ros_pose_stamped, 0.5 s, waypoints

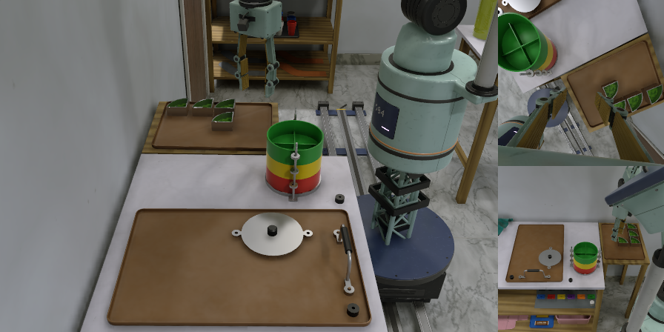R 558 -71 190, -1 2 -100, 53 -84 -3, 76. Base. Camera 1088 1148 867, -31 -75 -59, -92 38 0
pose: {position: {x: 0.5582, y: -0.0709, z: 0.1903}, orientation: {x: -0.960, y: -0.278, z: 0.001, w: 0.013}}
gripper: {position: 0.0759}
base: {forward: 0.0000, left: 0.0000, turn_left: 0.000}

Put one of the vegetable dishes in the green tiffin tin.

pose: {position: {x: 0.6101, y: -0.1578, z: 0.1227}, orientation: {x: -0.981, y: -0.193, z: 0.000, w: 0.000}}
gripper: {position: 0.0072}
base: {forward: 0.0001, left: -0.0001, turn_left: 0.000}
